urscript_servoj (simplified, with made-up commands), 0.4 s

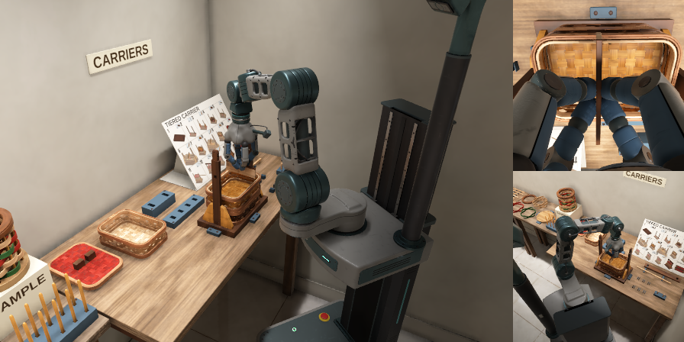R joints -5 90 6 107 1 66 -77, 253 -326 1007, 0 0 -100, 99 -15 0, 6, tips 0 -13 157, 13 0 157, 0 13 157, -13 0 156. Torso joints 583. Base. Camera 739 766 1646, -39 -78 -49, -90 44 2
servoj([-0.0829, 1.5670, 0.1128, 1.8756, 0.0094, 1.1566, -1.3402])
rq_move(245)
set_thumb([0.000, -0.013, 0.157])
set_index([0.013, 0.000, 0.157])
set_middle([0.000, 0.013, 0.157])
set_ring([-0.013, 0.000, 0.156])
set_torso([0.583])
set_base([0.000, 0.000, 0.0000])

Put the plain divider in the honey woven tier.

servoj([-0.0791, 1.5148, 0.1815, 1.8587, -0.0114, 1.1023, -1.2868])
rq_move(255)
set_thumb([0.000, 0.001, 0.150])
set_index([-0.008, 0.000, 0.144])
set_middle([0.000, -0.008, 0.145])
set_ring([0.006, 0.000, 0.146])
set_base([0.000, 0.000, -0.0001])
